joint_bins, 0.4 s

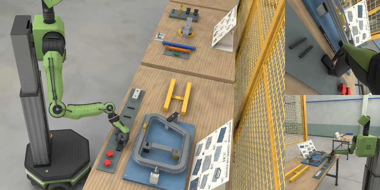R joints -5 42 98 -71 26, 424 -504 2, -20 -44 -88, 92 -40 0, 14, tips 13 27 125, 15 68 126, 7 44 74, -10 40 66. Torso joints 777. Base. Camera 214 -1735 1403, 19 75 -63, 98 -18 8

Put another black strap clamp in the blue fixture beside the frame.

129 129 131 122 131 0 129 134 125 130 121 125 128 128 125 128 128 125 128 128 128 128
